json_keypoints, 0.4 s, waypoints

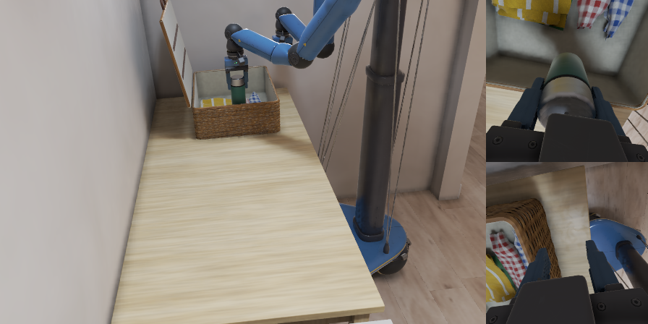R 213 -497 185, 7 0 -100, -100 0 -7, 51. L 456 -150 215, 0 0 -100, -100 0 0, 61. Base. Camera 558 1657 926, -5 -86 -52, -99 9 -6
{"right": {"points": [204.4, -497.4, 304.8, 248.2, -497.0, 187.7, 177.9, -497.2, 182.6]}, "left": {"points": [456.4, -150.9, 334.7, 415.6, -150.6, 214.7, 496.9, -150.3, 214.6]}, "base": [0.0, 0.0, 0.000]}

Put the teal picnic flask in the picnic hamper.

{"right": {"points": [204.1, -497.4, 305.1, 247.9, -497.0, 188.0, 177.6, -497.2, 182.9]}, "left": {"points": [456.2, -150.3, 274.7, 420.5, -150.2, 154.6, 492.0, -150.0, 154.7]}}
